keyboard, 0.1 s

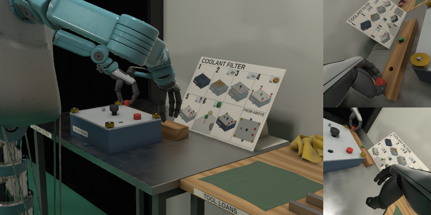R 22 364 1369, 0 100 0, 47 0 89, 49, tips 16 15 124, 23 79 125, 6 79 125. L -145 430 1851, 0 100 0, -99 0 -13, 20, tips 16 -29 124, 24 -64 124, 7 -65 125. Base. Camera 511, 0 24 97, 100 0 0

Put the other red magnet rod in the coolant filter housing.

R> x1 L> x17 thumb 1 -8 -4 index 0 4 -2 middle 0 3 -1
